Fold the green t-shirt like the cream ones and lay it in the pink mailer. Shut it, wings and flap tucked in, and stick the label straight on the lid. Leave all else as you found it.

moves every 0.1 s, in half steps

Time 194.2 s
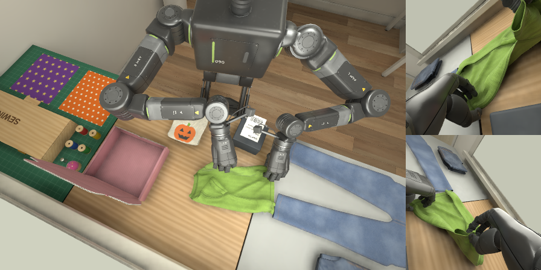C569 R520666284502600493522493403000t516549620i525556625m503555624r487552622l472553609e435626324 L564693282499600493518507598021t515469623i521434624m504431624r487433622l473431609e646646330

Lt503473491i499513496m500508498r500503500l500503500
L500500502496500501500t502483494r500503500l500503500
L500498502496500501500t501492498i500506499m500505500r500504500l500504500
L498498502496500499500t501494498i500507499r500504500l500504500
L498498502496500499500t501495499m500503500r500504500l500504500
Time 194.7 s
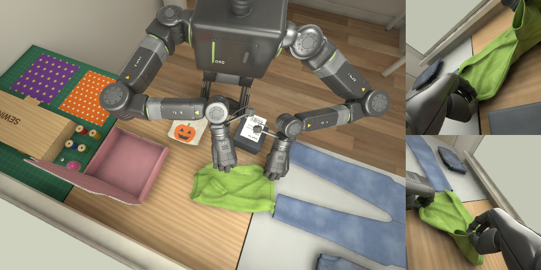C569 R520666284502600493522493403000t516549620i525556625m503555624r487552622l472553609e435626324 L564693281498599490518511598000t516454619i521440624m504439623r487438622l473436609e646647331

L498498502496500501500t500496499m500503500r500504500l500504500
Lt500497500i500506499
L498498502498500500500r500503500l500503500
L498500502496500501500t500495498i500508498m500502499
Lt500494498m500503500r500502500l500502500
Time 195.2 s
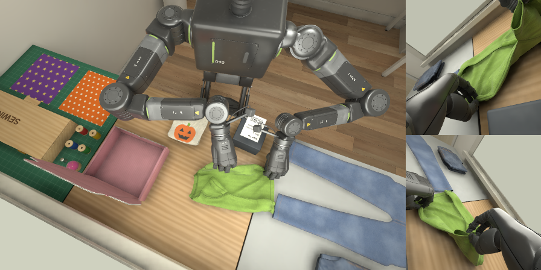C569 R520666284502600493522493403000t516549620i525556625m503555624r487552622l472553609e435626324 L564693281497599487518514597000t516455620i521441624m504442623r487443622l473441609e647647332

L498500502496500501500t501492497i500509497
Lt501487494i499512496m500504499r500501500
L498500502498500500500t502483492i499515495m501505498r500502500l500502500
L498500502498500500500t502482491m501506498
L498500502496500499500t502479489i499517493
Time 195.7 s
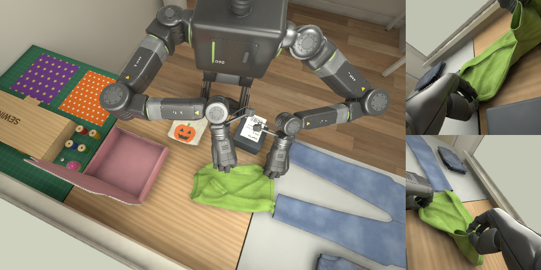C569 R520666284502600493522493403000t516549620i525556625m503555624r487552622l472553609e435626324 L564693281497599485518516597000t517455621i521441625m505445624r487445622l473443609e647647332

Lt503477488i499519493m500506498r500502500l500501500
L498500500496500501500t503476487i499519492m500506497l500501500
Li500520492m500507497l500502500
Lt503475486i500521491r500502500
hold
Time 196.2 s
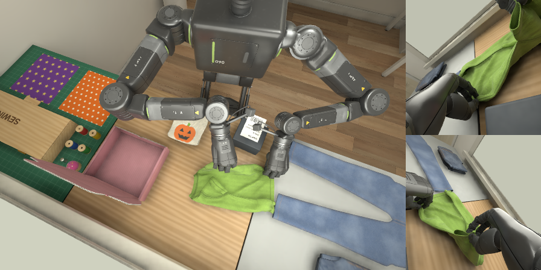C569 R520666284502600493522493403000t516549620i525556625m503555624r487552622l472553609e435626324 L564693281497598482518518597000t517453621i523441626m504447623r487447622l473445609e647647333

Lt502476487m500506498l500501500
L498500502i496521491
hold
Lt503476487i497522491m501505498r500501500l500501500
Lt504476487i501523491
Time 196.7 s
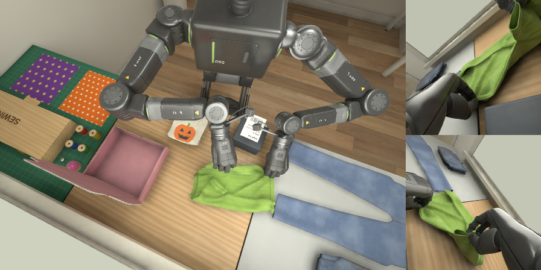C569 R520666284502600493522493403000t516549620i525556625m503555624r487552622l472553609e435626324 L564693281496598482518518597000t517451620i515440626m504449623r487449622l473446610e647647333

hold
Li504524491l500501500
L500498500r500501500
R499500506 L499490496500502500500t501476486m500505497
R498502511 L497482495500506500500i496525490m500503499r500501500l500501500
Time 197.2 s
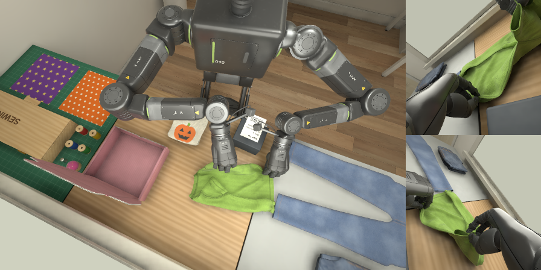C569 R520666285502600493522493403000t516549620i525556625m503555624r487552622l472553609e435626324 L564692281496598483519518597000t519448619i526442626m504452621r487450622l473448610e647647333

R497502515e498496500 L496474491500508500500t500478487r500501500
R497500513 L498472490500508500500t502481489l500501500
R498500511 L499474486500508500500r500501500l500501500
L500478482500506500500i496523490m500503499
R499502504 L500480480500506500500
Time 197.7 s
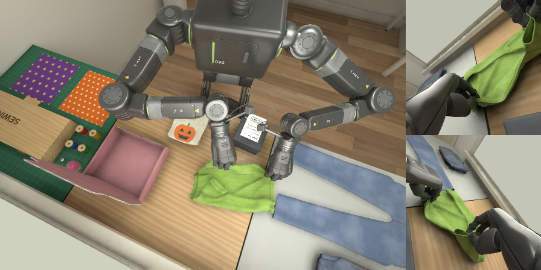C569 R520667287502600493522493403000t516549620i525556625m503555624r487552622l472553609e434626324 L564687277495598483525518595000t515445618i522442627m504452622r487451622l473449610e648644332

L500480480500506500500r500501500l500501500
R497500505 L498480480500508500500t505482489i499525489
R497500505 L500480480i499525489
L500486488500504500500
hold
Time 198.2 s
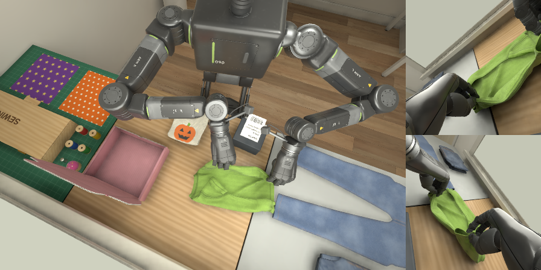C569 R520668287502600493522493403000t516549620i525556625m503555624r487552622l472553609e434626324 L564683273494598484529517594000t515445618i522442627m504453622r487452622l473450610e649641331

hold
Lm501503498
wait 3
L498500502
hold
L498500502
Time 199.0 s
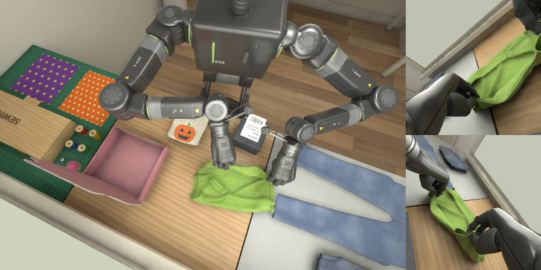C569 R520668287502600493522493403000t516549620i525556625m503555624r487552622l472553609e434626324 L564684273494598484529517594000t515445618i522442627m504453622r487452622l473450610e649641331

hold
hold
R493500493498500500500 L502498500498502498500
R486502482496502499500 L505498495
R481504475494502499500 L509496492498502500500
R481506475494502499500 L507496493496502503500
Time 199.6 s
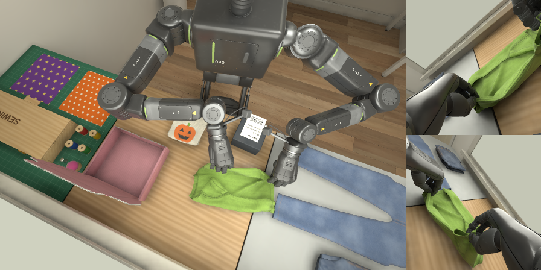C569 R517668283502600491521490403000t516549620i525556625m503555624r487552622l472553609e433627325 L565684271494598483530518593000t515445618i522442627m504453622r487452622l473450610e649641332

R481504477494502499500 L507496494496502501500
R481504475496504499500 L507498494496504501500
R481504475496504499500 L509496492
R483506475493502497500 L509498492498502500500
R487510476491502498500 L504500491496502501500
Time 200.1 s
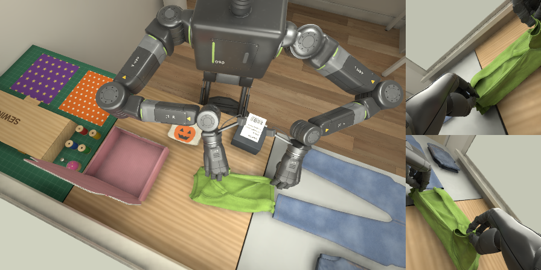C569 R513670277503599486519486403000t516549620i525556625m503555624r487552622l472553609e430628327 L567684269493598480532521592000t515445618i522442627m504453622r487452622l473450610e651639333

R489516478492502500500 L500502490
R493518477492502500500e500508502 L498502488496504501500
R493518477491500498500 L498504488496504503500
R493518475491502498500 L500504488
R493520477493502497500 L498504488496502501500
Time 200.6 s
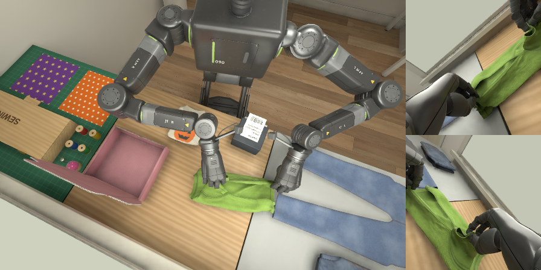C569 R512675270503598480517479404000t516549620i525556625m503555624r487552622l472553609e429631328 L567685266491597478534524591000t515445618i522442627m504453622r487452622l473450610e651639334

R495518476491502498500 L497502486496502501500
R495518476491500498500 L497504486494502501500
R496520480491500498500 L500506488494502501500
R496520482489500498500 L498510490494504501500
R497522486489500498500 L498512490496504501500
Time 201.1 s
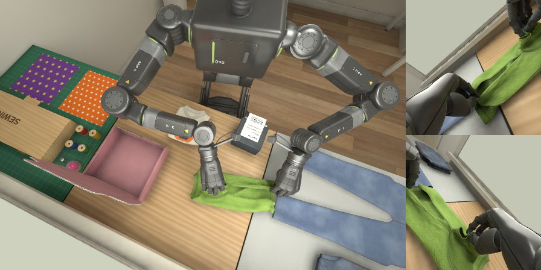C569 R511680264505596473516472405000t516549620i525556625m503555624r487552622l472553609e430636329 L567687262490596474536528589000t515445618i522442627m504453622r487452622l473450610e650641334

R497524486489500498500 L496512491496504503500
R497524486489500498500 L498512488495504503500
R498522488489500498500 L498512488
R498512492e502508502 L499506494496502501500
hold
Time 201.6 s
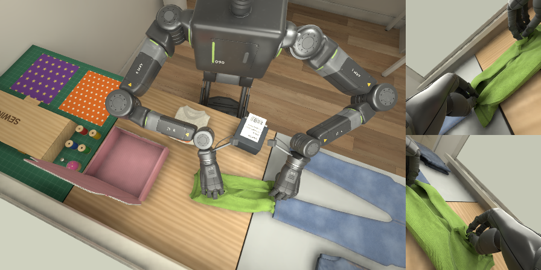C569 R511686261506594466516466407000t516549620i525556625m503555624r487552622l472553609e430641330 L567690259488595472538531587000t515445618i522442627m504453622r487452622l473450610e650643334

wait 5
R498498502 L498496500
hold
hold
hold
R501486516504500501500 L500492508502500500500
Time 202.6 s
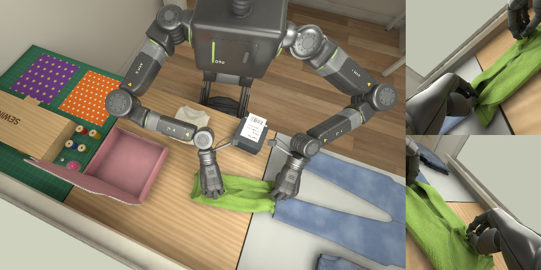C569 R511685261506594466516466407000t516549620i525556625m503555624r487552622l472553609e430641330 L567690259488595471538531587000t515445618i522442627m504453622r487452622l473450610e650642334

R504472528509500502500 L499488516506498499500
R505460536513500502500 L502484520507498496500
R506462538513498502500 L502486520507496496500
R506462538513498503500 L502486518507498496500
R506464538513498503500e502466489 L502486518507498496500
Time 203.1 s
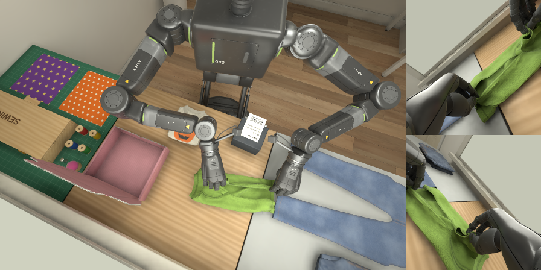C569 R512678269505597475517474405000t516549620i525556625m503555624r487551622l472553609e429636329 L567687263490597476537525589000t515445618i522442627m504453622r487452622l473450610e651641334

R507462535513498502500 L502486518507498496500
R507466535513498502500 L502486520505498497500e504486497
R508478539513500502500 L502490522505498497500e504486499
R509492545511500502500 L503496524507496496500
R508502547509500502500 L503502526507496496500
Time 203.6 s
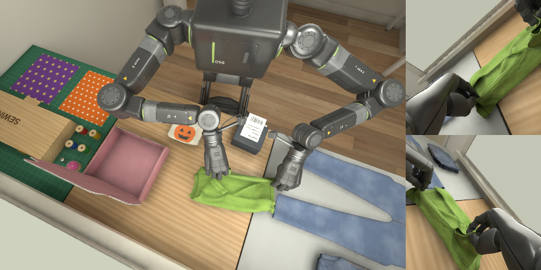C569 R514672279503599485519485403000t516549620i525556625m503555624r487551622l472553609e430630327 L568686268494598483535519592000t515445618i522442627m504453622r487452622l473450610e651638334

R508506549509500502500 L501502526507498496500
R508506547509500502500 L501502526508498498500
R510504547508500500500 L503500526508498498500
R510504547510500500500e509498494 L503502526507498496500
R511506545511500502500 L503502526507498496500
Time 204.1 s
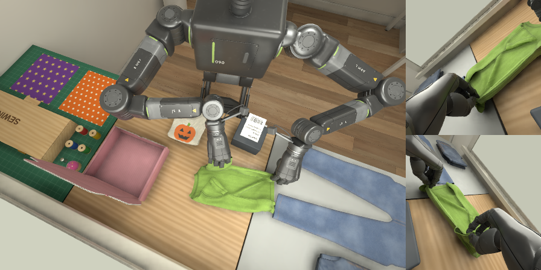C569 R517674291502600493519493402000t516549620i525556625m503555624r487551622l472553609e432631326 L569687275496599489534512593000t515444618i522442627m504453622r487452622l473450610e652637335

R508516539509500502500 L500506522507496496500
R509526535509500502500 L500510520509496496500
R506534531511500502500 L500512520509496496500
R508534531511500502500 L500512520509498496500
R506534531511500502500 L502512520510498498500
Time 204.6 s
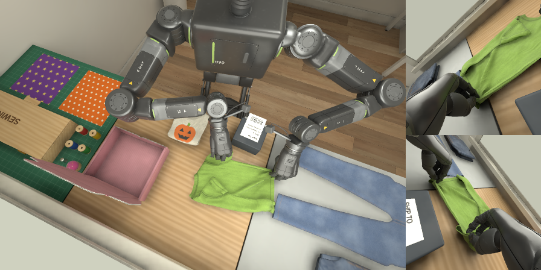C569 R519681299500600501519501402000t516549620i525556625m503555624r487551622l472553609e434634325 L570690280499600496531504595000t515444618i522442627m504453622r487452622l473450610e652638334

R508532529511500502500 L502512518510496498500
R504520520 L500508512
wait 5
R498498500
hold
hold
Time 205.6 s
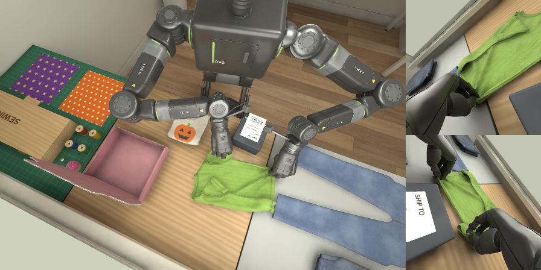C569 R520685302499600505519505402000t516549620i525556625m503555624r487551622l472553609e436637325 L570691282500600500530500595000t515444618i522442627m504453622r487452622l473450610e652638334

hold
R496490491496500499500 L500492498496502501500
R494482479491500498500 L499488496492504502500
R492476471487500498500e490482502 L499486494490504502500
R492478473487500498500e490482502 L496488493490504502500
R490478473487500498500 L496486493491502504500
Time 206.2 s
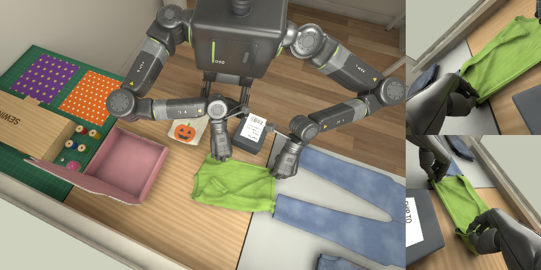C569 R519681297500600498519498402000t516549620i525556625m503555624r487551622l472553609e434635326 L570689280498600494532506595000t515444618i522442627m504453622r487452622l473450610e652637335

R490480473487500497500 L498488492491502504500
R490484473489500496500 L498490490491502504500
R492492473489500498500 L498492488492504502500
R492498473492500500500 L498494488494502501500
R492500473492500500500 L497494486494502501500
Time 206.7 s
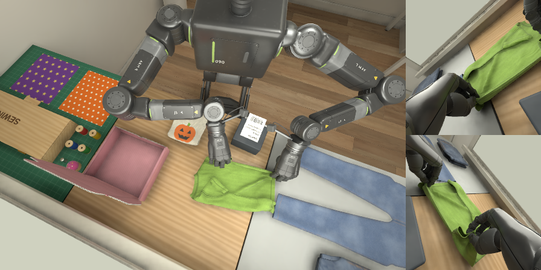C569 R517679290502599490518489402000t516549620i525556625m503555624r487551622l472553609e432634327 L570688277496599488534513593000t515444618i522442627m504453622r487452622l473450610e653637336

R490500473491500498500 L495496487495502503500
R490498473491500498500 L495496487495502503500
R490498473491500498500 L496496489494502501500
R493498475491500498500 L498494488492502502500
R493500475491500498500e494498501 L498494488492502502500
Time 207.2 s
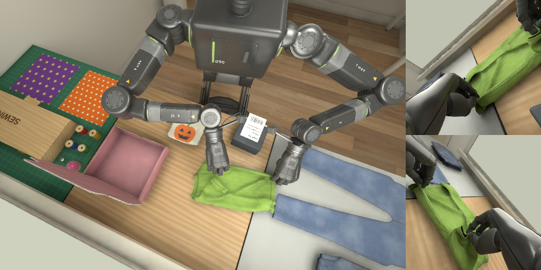C569 R515679282503598483518483403000t516549620i525556625m503555624r487551622l472553609e430635328 L569687273494598483535518592000t515444618i522442627m504453622r487452622l473450610e653637336

R492502473491500498500 L498496488495502503500
R492504471491500498500 L497500486495502503500
R492510471491500498500 L497502484494502501500
R492514471492502500500 L497504484494502501500
R492516471492502500500 L495506485496502501500
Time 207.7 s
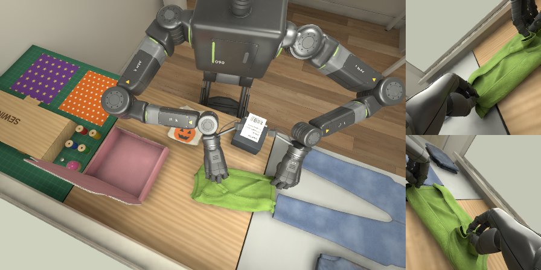C569 R514681275504597476518476405000t516549620i525556625m503555624r487551622l472553609e430636329 L568688269492597479536523590000t515444618i522442627m504453622r487452622l473450610e653638336

R492514469491502498500 L496506482495504503500
R492514469491500498500 L494506483
R492514471491502498500 L497506484494502501500
R492514473492502500500 L495504487494502501500
R496510482 L498502490
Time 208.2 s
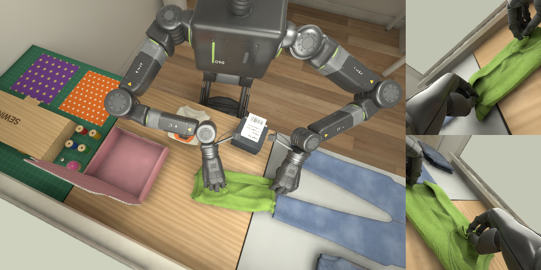C569 R512685267505595470516470406000t516549620i525556625m503555624r487551622l472553609e430640330 L568690265490596475538527588000t515444618i522442627m504453622r487452622l473450610e652640335

R496502493
hold
hold
hold
hold
R500498498e500492498 L497498496
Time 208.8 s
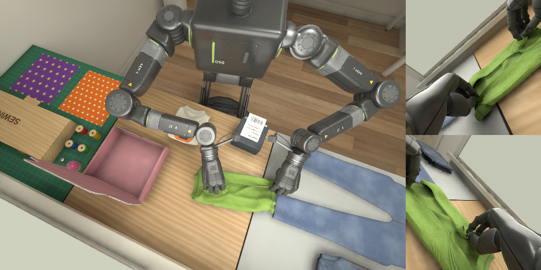C569 R512686266505595469516469406000t516549620i525556625m503555624r487551622l472553609e430640330 L568690264489596474538528588000t515444618i522442627m504453622r487452622l473450610e651641335

R499500494 L496500493
R498500492 L496500489
R496502493 L496500489i497523490
R497500495t502515493i495486495m501494498r500501500l500501500 L498498490t503490495i498519492m500501500r500498500l499498500
R497498495t500499501i496494498m501500500r500505500l500505500 L499498494t501505502i498510496m500495502r500495500l499495500
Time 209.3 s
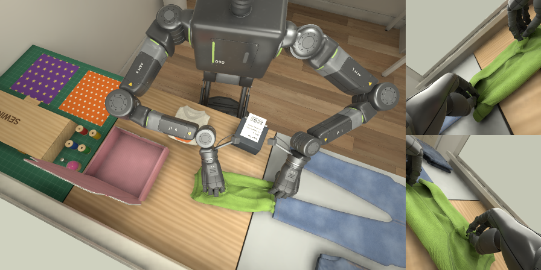C569 R512686263505595469516469406000t515548620i524557625m503555625r487552622l472554609e431639329 L567690261489596474538528588000t516445619i525443627m504453622r487451622l473449610e650641334

R497496496t500488504i497501500m501503501r500508500l500507500 L499498496t499519506i497500499m500490503r500492500l499492500
R497496496t500486504i498502500r500506500 L497498496i497501499m500492503l500495500
R497498496t501483503i498505500m500505500r500506500l500506500 L497496495t500526506i497497499m500490502r500492499l500494500
R497498496t500492501i499503500m500503500r500502500l500503500 L497498496t499510502i499499500m500496501r500497500
R499498496t500495500i499505500m500505500r500505500l500505500 L497498496t500508500i500494500m500493500r500493500l500494500
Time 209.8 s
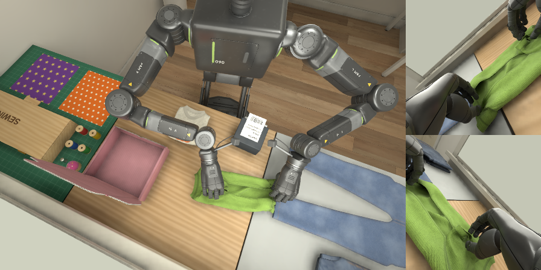C569 R511686262505595469516469406014t515531625i521560625m504561625r487561622l472562609e431639329 L567690260489596474538528588011t515468625i521441626m504442625r487441621l472440610e650642333

R499498496t500499500i500503500m500502500r500503500 L498498498t500500499i500498500m500497501r500497500
R497498496t500497500i500505500m500505500r500505500l500505500 L497498496t500506500i500494500m500493500r500493500l500493500
R497498495m500503500 L499498494t500506500
R496498491 L496496491
R497498484 L497496486500500500500t499504500r500499500
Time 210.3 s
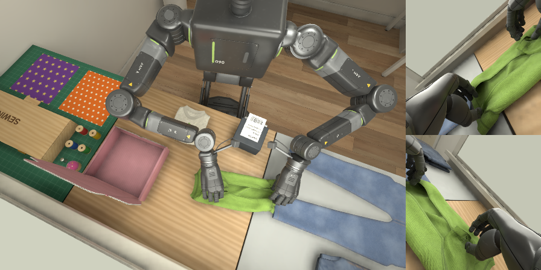C569 R511687260505595469516469406022t515528624i521566625m504566625r487566622l472568609e431639329 L566690258489596475538528588024t515473624i521435626m504434625r487433622l472432610e649642332

R496498480 L496496482
R494498479 L494496483
R494498481 L494496483e493498487
R494496483 L495496485t500499500
R496496489
